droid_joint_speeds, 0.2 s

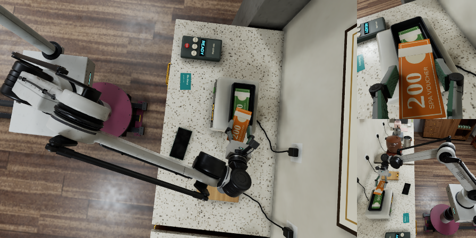R joints 18 52 118 54 95 86, 845 -61 197, 17 79 -59, 98 -21 0, 63. Torso joints 348. Base. Camera 592 -135 1039, 1 9 -100, 99 11 1

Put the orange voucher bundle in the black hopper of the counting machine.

[-0.17, 0.23, -0.19, 0.00, 0.23, -0.15, 0.57, 0.000, 0.000, 0.000, 0.00]
